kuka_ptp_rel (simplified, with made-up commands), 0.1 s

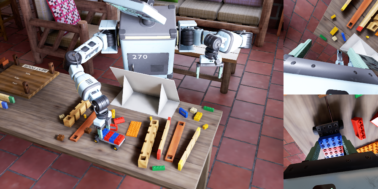R joints 113 35 -115 81 95 -67 -19, 560 -247 57, -1 0 -100, -89 45 1, 63. L joints 125 71 -81 123 105 -105 54, 380 337 313, 0 0 -100, 0 -100 0, 110. Torso joints 442. Base. Camera 1851 13 1244, -81 -3 -58, -2 100 -2

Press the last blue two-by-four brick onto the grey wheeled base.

R: PTP_REL {A1 -0.32, A2 -0.11, A3 0.00, A4 -0.31, A5 -0.10, A6 0.19, A7 -0.13}
R: GRIP(52.8)
